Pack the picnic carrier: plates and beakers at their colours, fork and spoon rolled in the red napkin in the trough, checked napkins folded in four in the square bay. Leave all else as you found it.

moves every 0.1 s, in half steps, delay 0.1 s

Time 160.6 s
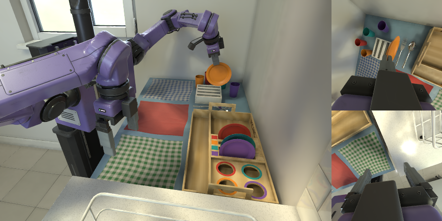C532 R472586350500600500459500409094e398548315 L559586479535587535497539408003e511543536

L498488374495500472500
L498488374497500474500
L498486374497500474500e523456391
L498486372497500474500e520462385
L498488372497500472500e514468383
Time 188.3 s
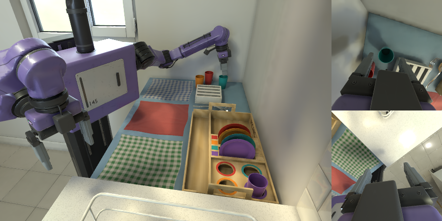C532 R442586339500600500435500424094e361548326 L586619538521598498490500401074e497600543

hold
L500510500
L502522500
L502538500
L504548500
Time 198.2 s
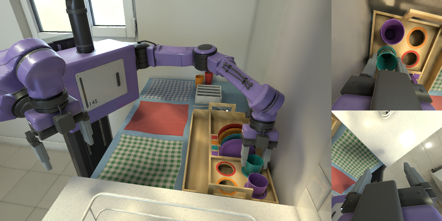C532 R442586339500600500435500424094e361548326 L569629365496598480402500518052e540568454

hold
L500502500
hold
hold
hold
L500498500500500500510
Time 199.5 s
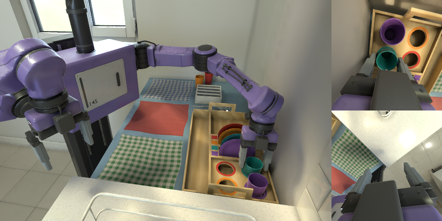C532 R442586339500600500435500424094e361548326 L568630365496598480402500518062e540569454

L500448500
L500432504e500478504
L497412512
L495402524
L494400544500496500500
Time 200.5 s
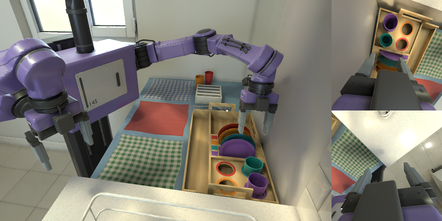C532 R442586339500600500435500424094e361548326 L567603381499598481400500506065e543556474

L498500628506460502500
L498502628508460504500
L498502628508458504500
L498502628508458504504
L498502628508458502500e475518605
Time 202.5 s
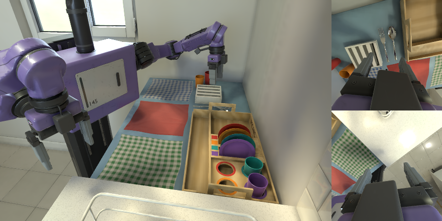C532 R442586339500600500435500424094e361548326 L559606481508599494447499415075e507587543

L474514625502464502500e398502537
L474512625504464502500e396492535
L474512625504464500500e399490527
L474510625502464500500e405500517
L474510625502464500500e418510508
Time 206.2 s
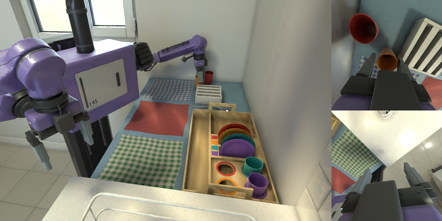C532 R442586339500600500435500424094e361548326 L551632541509600500499500400063e466604546

L500500500
L500500500500500500496
hold
L500500500500500500496
hold
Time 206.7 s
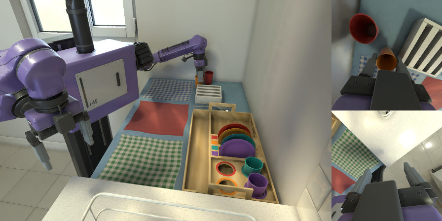C532 R442586339500600500435500424094e361548326 L551632541509600500499500400055e466604546

hold
L500500500500500500496
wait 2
L500488500
L500474500
L500454500
L500438498
L497420486e511442521
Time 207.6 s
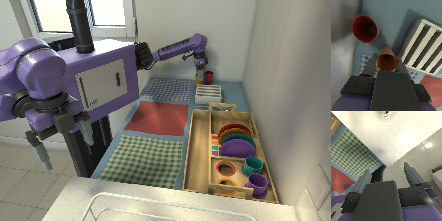C532 R442586339500600500435500424094e361548326 L551629541509600500499500400053e467601547

L495408472e511430523
L492398456e515422521
L493398444
L498412424500510502500
L507432404500518502500
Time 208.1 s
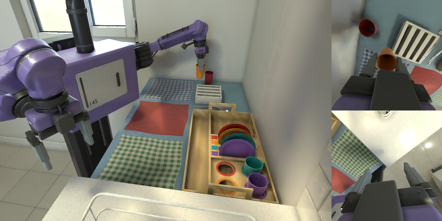C532 R442586339500600500435500424094e361548326 L550608534509600500499500400053e470583552

L517456389500528502500
L524474381498532500500
L528484377498536500500e584486492
L528488377498538500500
L528488377500538500500
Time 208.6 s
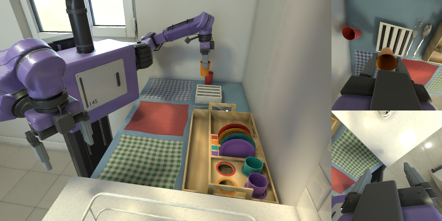C532 R442586339500600500435500424094e361548326 L554600511508600498479500402053e485576552

L528490377500538500500
L528490375498536498500
L528490375498536498500
L528488375498536498500
L528488377498538500500
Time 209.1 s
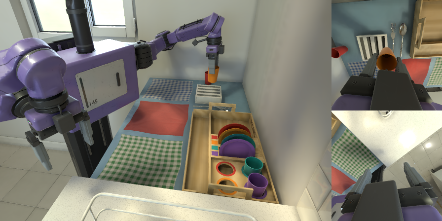C532 R442586339500600500435500424094e361548326 L560598486508600496454500411053e505573545

L530488377498538500500
L528490375500538500500
L524490375500536498500
L518490375500536498500
L510490374498536498500
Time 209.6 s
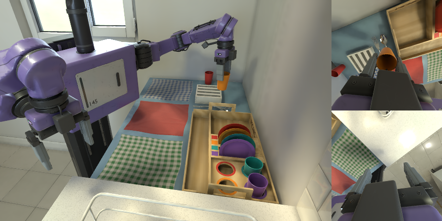C532 R442586339500600500435500424094e361548326 L565596460506600495432500426053e525571530

L504492374498536498500
L496494374498536500500
L488496373498534500500
L480496375498534500500
L474498377498532498500e541496404
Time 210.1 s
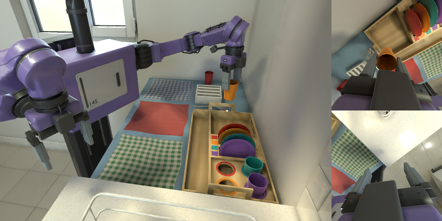C532 R442586339500600500435500424094e361548326 L565595434504600493416499446053e538568511

L470498376498532498500e535496400
L468500376498532498500e531500391
L468500376500532500500
L468500376500532500500
L468500376498532500500
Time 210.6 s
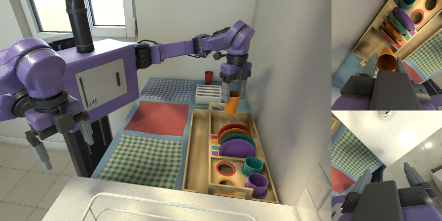C532 R442586339500600500435500424094e361548326 L560594411503600492407500464053e544567494

L468500376498532498500e501502386
L470498378498532498500e494504384
L470500378498532498500e486506379
L470500378498532498500e478504381
L470500376498532498500e468504378
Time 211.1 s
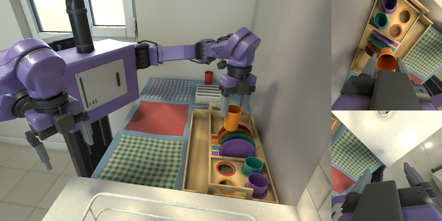C532 R442587339500600500435500424094e361548326 L553595386501600492401500487053e544567470

L470498376498532500500
L470500378498532500500
L472504382498532498500
L473514393498530498500
L484534423498520498500e451516430
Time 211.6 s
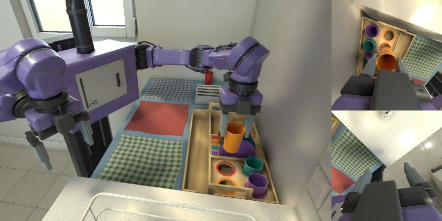C532 R442586339500600500435500424094e361548326 L546595359498600492401499512053e532566440

L492554458e478530465
L503568484e498544494
L506574496
L506574500
L504572498
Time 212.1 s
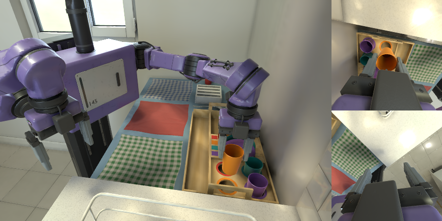C532 R442586339500600500435500424094e361548326 L545605351498600491402500518053e529572435

L502564498
L502550500
L502530500e500522504
hold
L500504500
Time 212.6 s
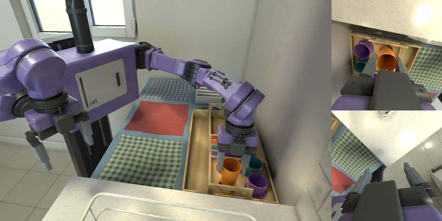C532 R442587339500600500435500424094e361548326 L545617351498600491402500518053e530577437

hold
hold
L500504502
L500510504
L500520506
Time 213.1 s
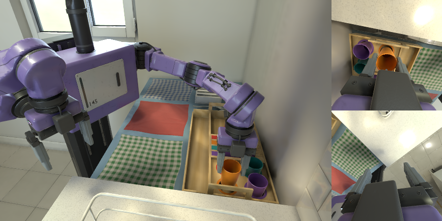C532 R442586339500600500435500424094e361548326 L545618351498600491402500518053e530579436

L500528508
L500534506
L500536504
L500536500
L500534500
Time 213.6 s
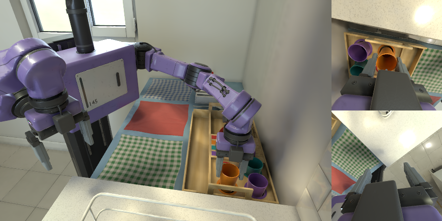C532 R442586339500600500435500424094e361548326 L545624352498600491402500518053e531581438

L500530500
L500524500
Le496516500
L500508502
hold
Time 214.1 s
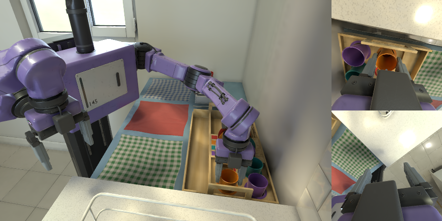C532 R442586339500600500435500424094e361548326 L545629352498600491402500518053e531585438

hold
hold
L502500500500500500510
L502500500500500500509
hold
hold
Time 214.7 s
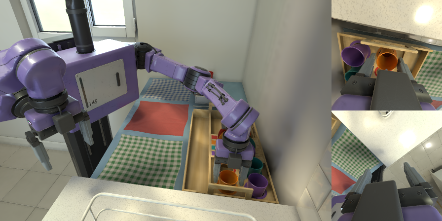C532 R442586339500600500435500424094e361548326 L545630352498600491402500518062e531585439

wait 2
L500486500
L500470500
L500448502
L498430504
L497412512
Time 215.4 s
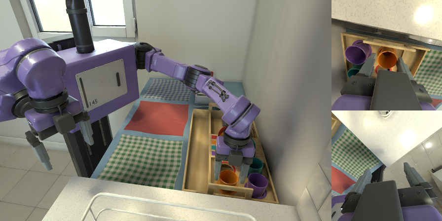C532 R442586339500600500435500424094e361548326 L545626352498600491402500518062e531583438

L495400524e513456513
L498400540500496500500
L501410556500488500503
L511438573498476498500
L518466583498466498500e542486584
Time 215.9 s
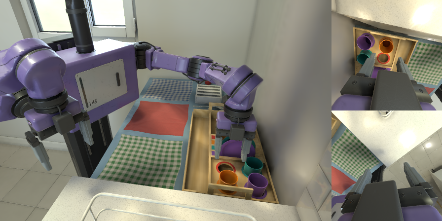C532 R442587339500600500435500424094e361548326 L545605358499600490401501515065e536573446

L522488591496460498500e543500596
L524496593496456500500e535502596
L525498595496456500500e531498602
L525502597498454500503e523496597
L525502597498454498500e519498599
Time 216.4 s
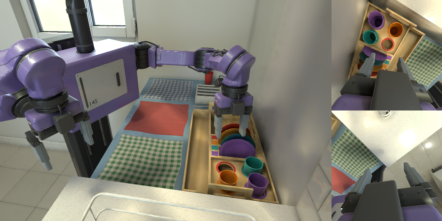C532 R442587339500600500435500424094e361548326 L549602375504599488401502489065e543572462

L525502595498454498500
L525500595496454498500
L525502597496456498500
L525502597496456500500
L525500597496456500503e492500592
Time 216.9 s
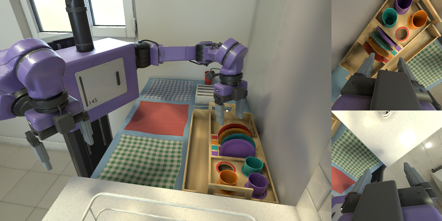C532 R442587339500600500435500424094e361548326 L554603396510599487410503456068e545571486

L525500595496454500500
L525500597496454498500
L525500597496454498500
L525500597498454498500
L525500595498454498500e470502579
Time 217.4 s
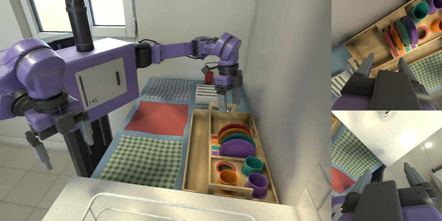C532 R442586339500600500435500424094e361547326 L559602416516598487429502430071e541570505

L525500595498456498503
L523500595496456498500
L523500597496456498500
L519500597496456498500
L517502599496456498500
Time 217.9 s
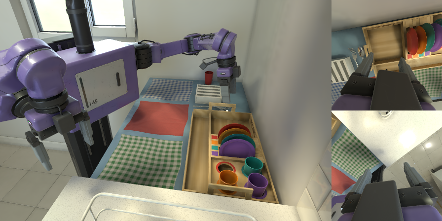C532 R442586339500600500435500424094e361548326 L564602433520597490452501412074e535571518

L515502599498454498500
L513504601498454500500
L509504605500454500500
L507506606500456500500
L503508608502456500500
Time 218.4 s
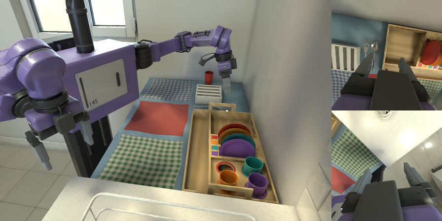C532 R442586339500600500435500424094e361548326 L567603454524597495482499402074e524571532

L501508608502456500500
L499508608502454500500
L497508608500454500500e428498543
L497508608500454500500
L497508608500456502500
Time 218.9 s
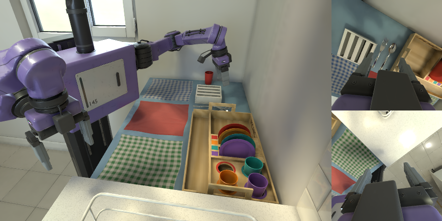C532 R442586339500600500435500424094e361548326 L567605478524597504517500401074e507572544

L497508608502456500500
L497510608502456500500
L497510608502454500500
L497508608500454500500
L497508608500454500500
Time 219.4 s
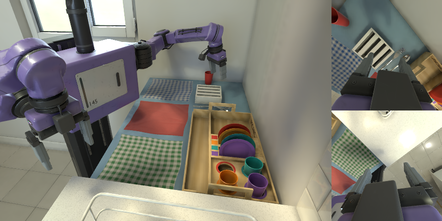C532 R442586339500600500435500424094e361548326 L566606498522597511544500410074e496572549

L495508608500456500500
L495508608500456500500
L495508608502456500500
L497508608502456500500
L497508606502454500500e470498505
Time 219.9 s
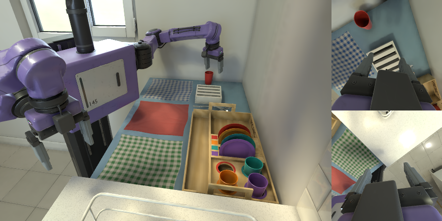C532 R442586339500600500435500424094e361548326 L565608522517597517572500431074e483571552

L497508606500454500500e476498503
L495510606500456500500e476500503
L497514604500458500500e486500501
L499520598500462500500e490508502
L508532580502474500500
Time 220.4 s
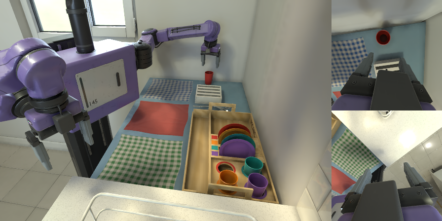C532 R442586339500600500435500424094e361548326 L565610542511597521589500454074e479571553

L513544561
L516544541502496500500
L515538527
L509522514
L504512506
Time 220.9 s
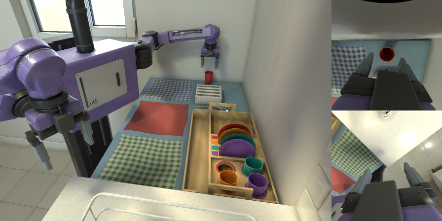C532 R442586339500600500435500424094e361548326 L567618555508597523594500465074e480574553

hold
hold
hold
L500510500
L500522500
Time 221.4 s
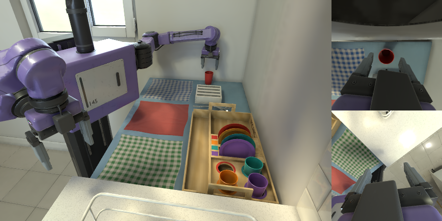C532 R442586339500600500435500424094e361548326 L567619555508597523594500465074e480575553

L500538500
L500548500498500500500
L500550500
L500546502e494518500
L498536500e494516500
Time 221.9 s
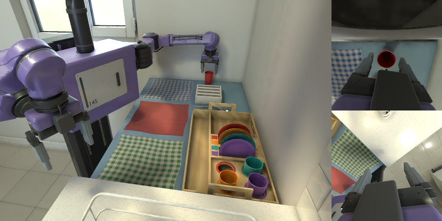C532 R442586339500600500435500424094e361548326 L568628555508597522594500465074e479577553

L498526500e494514500
hold
L500506500
hold
hold
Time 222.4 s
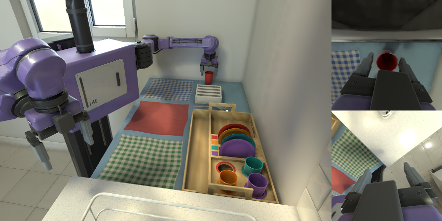C532 R442586339500600500435500424094e361548326 L567632556509597522594500465074e479579552

hold
L500500500500500500496
hold
L500500500500500500496
hold
L500500498500500500496
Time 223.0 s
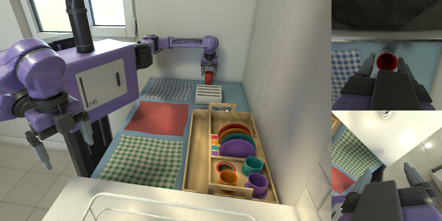C532 R442586339500600500435500424094e361548326 L567632556509597522594500465066e479579552

hold
L500500500500500500496
L500500500
L500500500500500500496
hold
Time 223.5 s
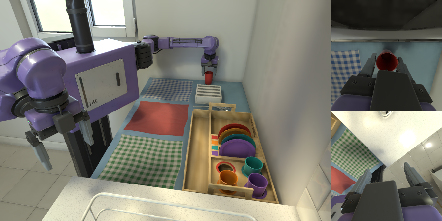C532 R442586339500600500435500424094e361548326 L567632555509597522594500465058e479579552

L500500500500500500496
hold
L500500500500500500496
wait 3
L500488500
L500474500
